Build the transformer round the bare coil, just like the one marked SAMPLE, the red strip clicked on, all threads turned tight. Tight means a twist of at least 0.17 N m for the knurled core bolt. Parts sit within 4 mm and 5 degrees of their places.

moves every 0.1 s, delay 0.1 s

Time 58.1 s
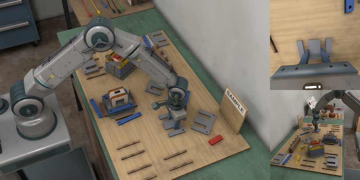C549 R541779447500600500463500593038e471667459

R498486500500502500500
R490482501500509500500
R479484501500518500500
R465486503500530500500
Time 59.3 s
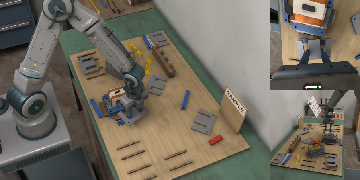C549 R495765452500600500584500554038e436644471

R480495501500518500500
R491497501
R497498501500503500500
R500499500
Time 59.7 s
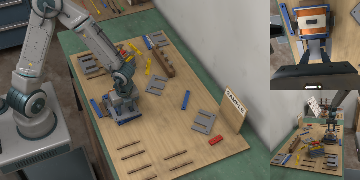C549 R490764452500600500592500539038e431642471

hold
hold
R499505503
R498511505501499501500
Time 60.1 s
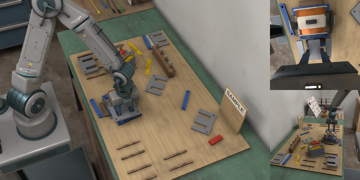C549 R490764452500600500592500539038e432643472

R498513505
R498511504
R497507505
R497504506
